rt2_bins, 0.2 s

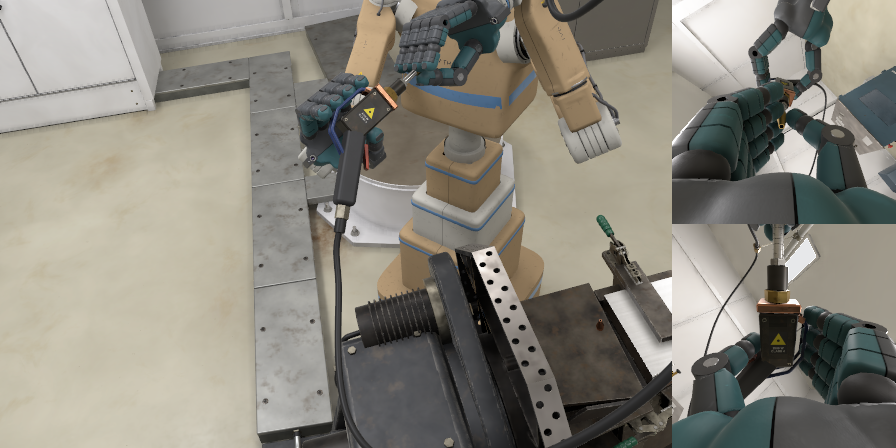R 725 194 1416, 26 63 74, -1 -76 65, 55, tips 0 -44 180, 43 37 183, 14 37 183, -14 37 183, -43 37 183. L 582 236 1448, 96 -18 -23, -12 48 -87, 1, tips 0 16 180, 43 -11 183, 14 -11 183, -14 -11 183, -43 -11 183. Camera 1391 771 2017, -51 -51 -69, -62 78 -11

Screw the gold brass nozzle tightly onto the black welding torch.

0 128 128 128 128 128 128 189 128 128 128 128 128 128 128 128 128 128 128 128 128 128 128 128 128 129 192 118 111 255 128 128 128 128 128 128 128 128 128 128 128 128 128 128 128
